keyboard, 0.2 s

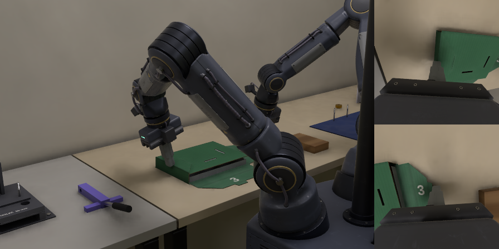R 204 521 1503, -17 96 24, 83 0 56, 0. L -56 507 1308, 21 96 16, 76 -26 59, 0. Base. Camera 551, 0 29 96, 100 2 0

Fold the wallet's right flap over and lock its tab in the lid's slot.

R> a3 r4 s2
